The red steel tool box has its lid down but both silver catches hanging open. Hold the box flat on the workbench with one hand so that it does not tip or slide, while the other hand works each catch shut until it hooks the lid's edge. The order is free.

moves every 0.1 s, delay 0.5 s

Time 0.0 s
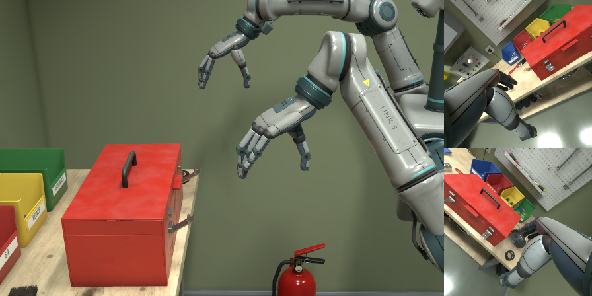C522 R500586567499600501400499491093t515490622i521603619m504605623r487605619l472601598e603551603 L520595456499600500600501510093t515510622i521397619m504395623r487394619l472398598e587611416

hold
Rt507504501i500503499m500501500
Rt534523501i501509496m500510498r500504498
Rt556553489i503523487m500522492r498514493l497504497
Rt553579469i505530479m500532485r497523486l494509493
Rt518588454i504527478m501530481r496529478l491515487
Rt487569459i503515485m501520485r497521483l491515485
Rt479538477i501506493
Rt485515491i501502497m500506494r499506493
Rt492505498m500504496r499503496
R502504497t495502500m500504496 L494501504500502500500
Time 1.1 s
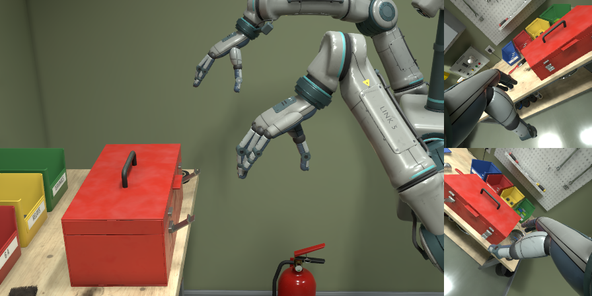C522 R500586567499600501400499491066t577550606i525629604m504631613r485623610l468608594e603551603 L520595456499600500600501510093t515510622i521397619m504395623r487394619l472398598e587611416

R505510493 L485501511500504500500
R509517489500501500500 L475502519500506500500
R511523485500502500500 L466504526500509500500
R513527483 L461504530500510500500
R513529483500502500500 L460505530500511500500
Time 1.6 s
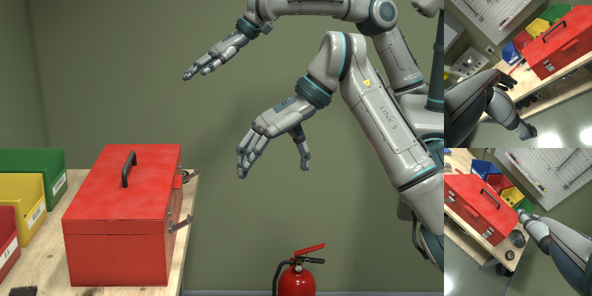C522 R500587566499600501400499491025t556604574i527640592m505648598r482641593l460620581e604551603 L519595456499600500600501509093t515510622i521397619m504395623r487394619l472398598e587611417

R512529484 L460505530500511501500
R512529484500502499500 L460505530501510501500
R511529484e502498491 L459505531501510501500
R510530485500501500500e498500496 L459505531500511501500
R509531487499501500500e497501496 L460506530500511501500e472490525
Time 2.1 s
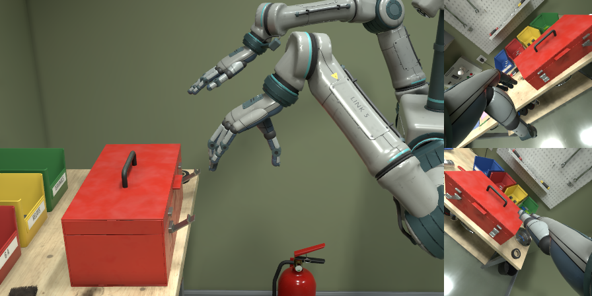C522 R505598559499600501400499493026t555604574i527640592m505650597r482641593l460620581e609548600 L503596468500600500600500495093t515510622i521397619m504395623r487394619l472398598e578601421

R508532488499502500500e498500490 L460506530501510501500
R508532488500502500500 L460507530501510501500
R507532489500502500500 L460507530500511501500
R506533490 L460508530500511500500
R504533492499501500500 L461509531501511500500
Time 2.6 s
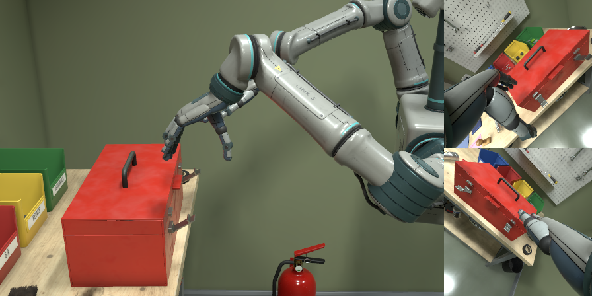C522 R511616550500600501400500496026t555604574i527640592m505650597r482641593l460620581e609547595 L479599486500600499596500472093t515510622i521397619m504395623r487394619l472398598e565592433

R502533494500502500500 L461511530501510501500
R501533495e490505479 L462513529500510501500
R501529496500501500500e488506488 L469515523500509501500
R500522499e489505495 L479516517500507501500
R500514500500501500500e493504498 L489513509500504501500
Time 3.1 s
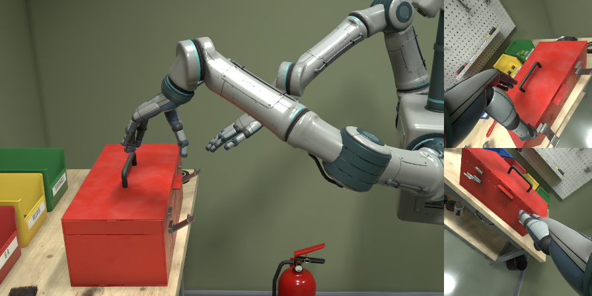C522 R515631545500600500400500498026t555604574i527640592m505650597r482641593l460620581e608548584 L460603500501600500590499456093t515510622i521397619m504395623r487394619l472398598e550588453

Re497502499 L496505503
hold
hold
hold
hold
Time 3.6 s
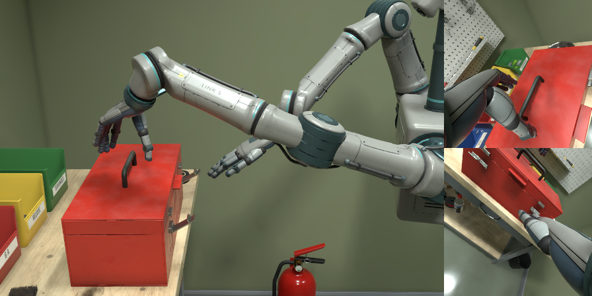C522 R515647543500600500400500501026t555604574i527640592m505650597r482641593l460620581e603550578 L444612513501600500581499442093t515510622i521397619m504395623r487394619l472398598e541591475

L500503500
L500516500
L500529499
L500534499
L500531499
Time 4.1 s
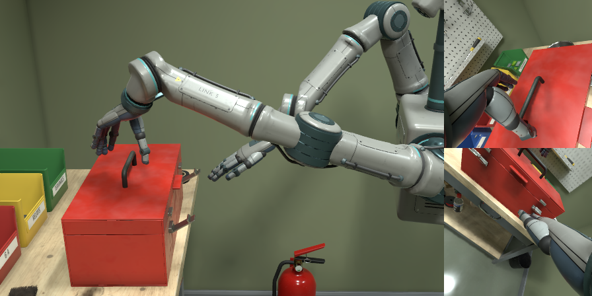C522 R515647543500600500400500501026t555604574i527640592m505650597r482641593l460620581e603550578 L444612513500600500581500442093t515510622i521397619m504395623r487394619l472398598e541591476

L501523500
L504519500
L507521499
L507522497
L503522496t507500501m501504501
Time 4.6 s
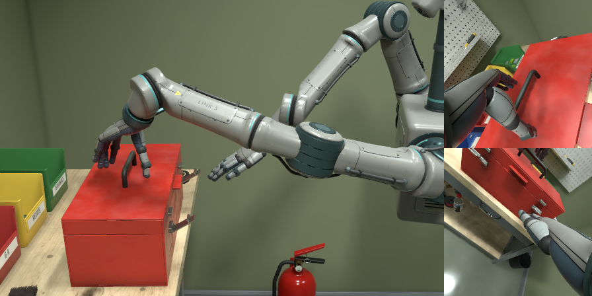C522 R515647543500600500400500501026t555604574i527640592m505650597r482641593l460620581e603550578 L444625513500600500581500442093t515510622i521397619m504395623r487394619l472398598e541596467

L500522497t509500501m502506502
Lt510500501m502509502
Lt510498501m502511503
R494502499 L497521497t510496501m503513503
R480507499500500502500e487507498 L497522497t509494502m503514504
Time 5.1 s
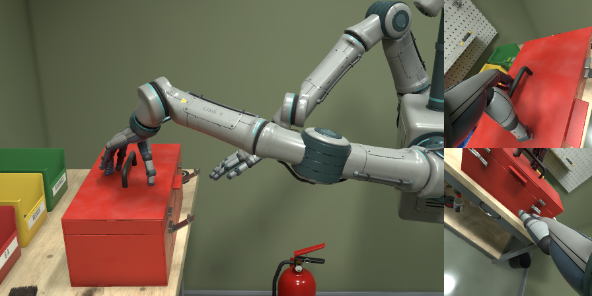C522 R516647543499600500400499501026t555604574i527640592m505650597r482641593l460620581e603550578 L448625514500600499581499442093t509510621i521397619m503389621r487394619l472398598e542595463

R467511499500500504500e478512497 Lt509493502m503515504
R470503499500500505500e484509500 L496523498t509493502m502516504
R480491499500500506500e497502503 Lt509492502m502517503
R486484500500500507500e503498506 Lt508490503m501517503
R486484500500500506500e502498507 Lt508489503m501518503
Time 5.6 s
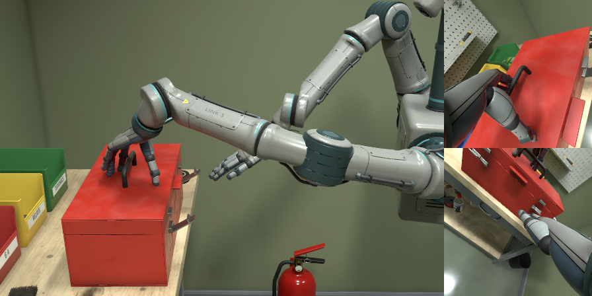C522 R513647543498600500400498501026t555604574i527640592m505650597r482641593l460620581e600551578 L448625513500600499581500442093t513514621i521397619m504388621r487394619l472398598e542596462

R484489500500500504500e497501508 Lm500519503
R481494500500500503500m500502498e493504505 Lt509488503
R481500500e491506502 Lt509487503m500519503
R482502500e491506501 Lt509486503
Rm500505494e492505502 Lt510486503m501519503
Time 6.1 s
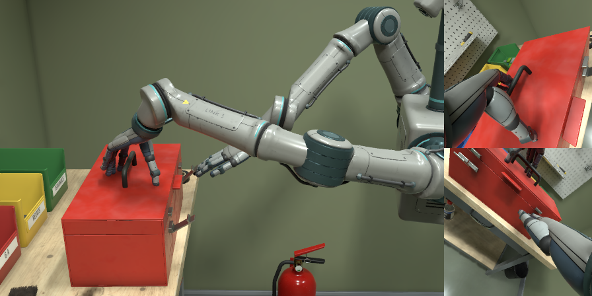C522 R503643543487599500401487501025t555604574i527640592m505648599r482641593l460620581e597553580 L448625513499600500581501442093t514514621i521397619m505391622r487394619l472398598e543596462

Rm500508490
R490506501m500510488
R490506501m500510487 Lm500515502
Rm500511486 Lt511489502
Re487507522
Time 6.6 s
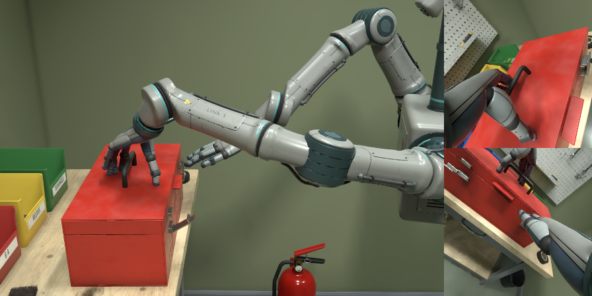C522 R498640543483598500402483501023t555604574i527640592m504643605r482641593l460620581e594555580 L449625513499600500581501441093t513511621i521397619m504396623r487394619l472398598e543596462

R491506500e481512537 L494526499t512489502m500514502
Rm501513485e479517543
R491506501m501513484e478521543 Lm500513502
Rm501514483e478525541
Rm502511485e479528537 Lt513490502m500512502
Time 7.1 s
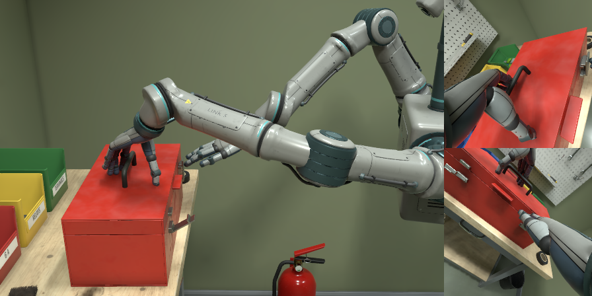C522 R497640543482598501402482501022t555604574i527640592m504643604r482641593l460620581e593555582 L449624513499600500581501441093t513511621i521396619m504397623r487394619l472398598e543596462

Rm502512485e480532535
R490504500m502512483e481534531 Lt513491502
R494505499m503513483e486530525 Lm500511501
R505506496500497497500m503514481e495515515
R516507488501495497500m503513481e502501505 Lt514491502
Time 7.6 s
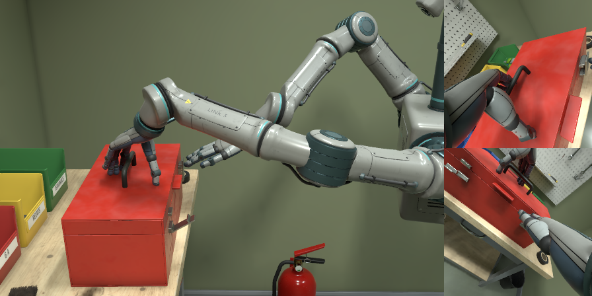C522 R497640543482598500402482502024t555604574i527640592m503645602r482641593l460620581e584565601 L449624513499600500581501441093t514511621i521396619m504397623r487394619l472398598e543596462

R524509475501494498500m502508486e501495494 L495525499m500509502
R526512463500494499500m499496506e497495484 Lm500507502
R520514458500494499500m499494510e492498476
R513515455500494499500m498491514e489502471 Lm499506502
R506514453500494499500e488505467 Lm499505502
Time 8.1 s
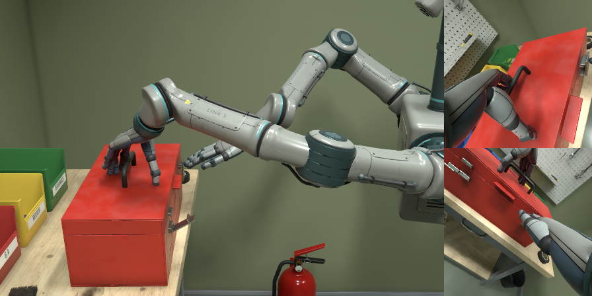C522 R501642541483599500401483499030t555604574i527640592m506658586r482641593l460620581e579574612 L448625513498600500581502441093t514513621i521396619m505399623r487394619l472398598e543596461

R502514453500494499500e488508465 Lt509490502
R497513452500494499500e488511465 Lm499504501
R491512452499494499500e486519467 Lt507490502m500503501
R484511452499494500500e486525467 Lt506491503m500502501
R479509459500494500500e489525469 Lt505491503
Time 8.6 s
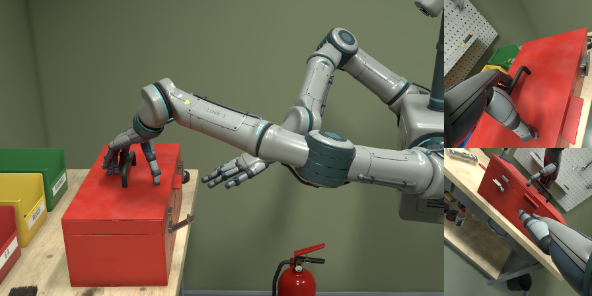C522 R513647521483599499402483490027t555604574i527640592m505652594r482641593l460620581e575574598 L448624513498600501581502441093t518512622i521396619m504399623r487394619l472398598e543596461

R477505473500496500500 Lm499501501
R477498485499497500500 Lt504491502m499500500
R480489495 Lt503491502
R484482500 Lm500499500
R485479500 Lt502492501m500498500
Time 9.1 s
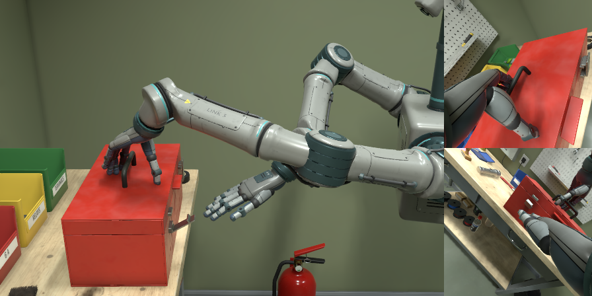C522 R511652495484599497404484479026t555604574i527640592m504650596r482641593l460620581e569584580 L448624513498600501581502441093t518511622i521396619m504398624r487394619l472398598e543596462

R484481500e500499500 Lm500497500
R481487500e499504499 Lt502493501
R479494501 Lt501493502m500497501
R479500500m500501498
R481504500 Lt501493502m500497501
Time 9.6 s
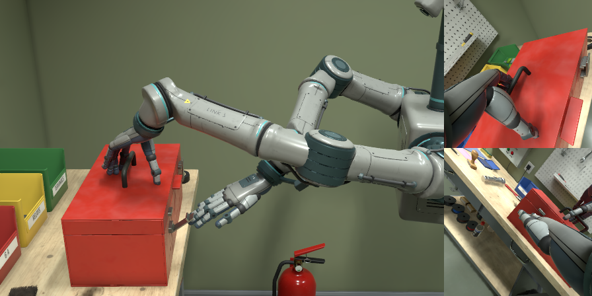C522 R503646489485599496404484475026t555604574i527640592m504649598r482641593l460620581e569586576 L449624513499600500581501442093t518511622i521396619m504398623r487394619l472398598e543596462

R484506501 Lt501494502m501497500
Rm498506494 Lt501495501
Rm497508492 Lt500495501m501497499
Rm496510490 Lt500495501m501498499
R494504503m495511489 L491524497
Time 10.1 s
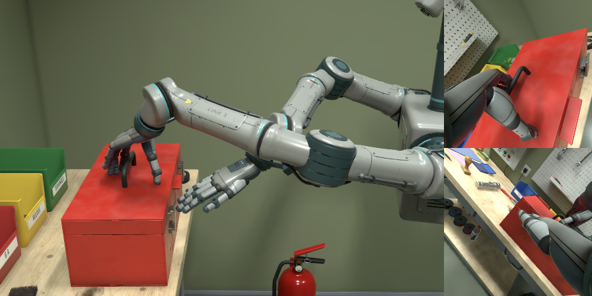C522 R497639489484599496405483475023t555604574i527640592m505645602r482641593l460620581e568588574 L449624513499600500581501442093t516510622i521396619m503396624r487394619l472398598e543596462

R504501506m495512487 L486523498
R514496510m494512486e504486517 L484518498m501499500
R523493515m496509487e506481523 L487506498t496492502
R527490518m500500499e509478526 L493490498t495491502m499500501
R529487521m502497504e511478528 L500470499t496493501m498501501
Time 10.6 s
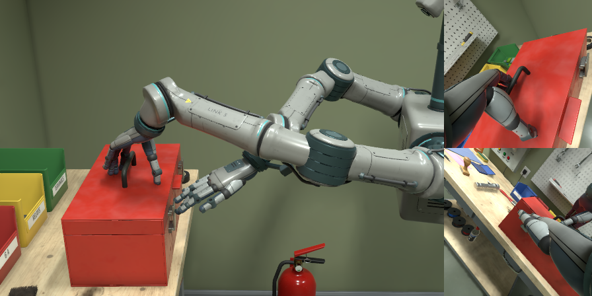C522 R496640489483599496405483475022t555604574i527640592m507643604r482641593l460620581e568588575 L449625513500600500582500442093t517511622i521396619m504394622r487394619l472398598e543596462

R530484522m503495507e512480528 L508453499t498500500
R528484522e512483525 L517450501t500504499m499501500
R522487519e511487521 L520460501m500501500
R514492514m500499501e509491516 L518474499
R508495510e506494511 L514486498
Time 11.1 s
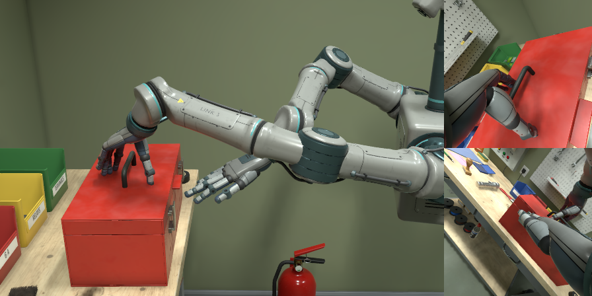C522 R506636496484599496404484476028t555604574i527640592m502654591r482641593l460620581e572578587 L445622513501600500581499442093t515506623i521396619m505393623r487394619l472398598e542593467

hold
L503498500
L500501501
hold
hold
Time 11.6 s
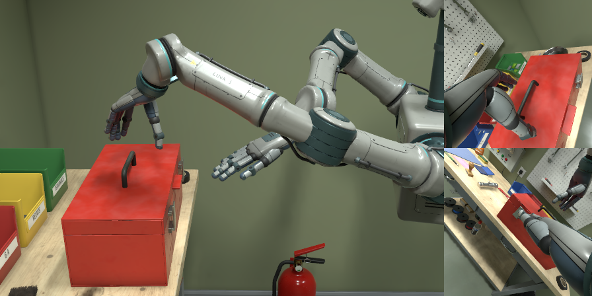C522 R518629506484599496404484476026t555604574i527640592m505650597r482641593l460620581e577571597 L453602513500600500581500442093t514509622i521396619m504395623r487394619l472398598e546586464

hold
hold
hold
hold
hold
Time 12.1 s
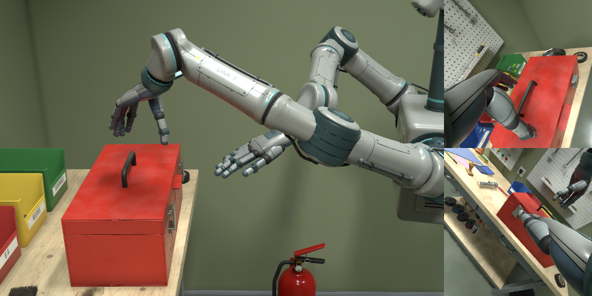C522 R519628507485599496404484476026t555604574i527640592m504650597r482641593l460620581e577571598 L454601513500600500581500442093t514509622i521396619m504395623r487394619l472398598e546585464

hold
hold
hold
hold
hold
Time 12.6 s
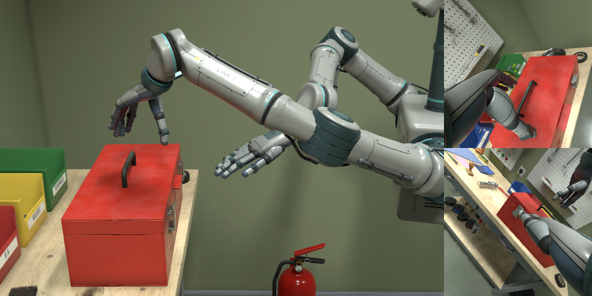C522 R519628507485599496404484476026t555604574i527640592m504650597r482641593l460620581e577571598 L455601513500600500581500442093t514509622i521396619m504395623r487394619l472398598e546585464

hold
hold
hold
hold
hold
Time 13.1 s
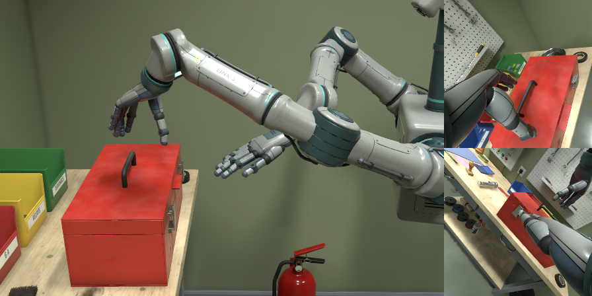C522 R519628507485599496404484476026t555604574i527640592m504650597r482641593l460620581e577571598 L455601513500600500581500442093t514509622i521396619m504395623r487394619l472398598e546585464

done
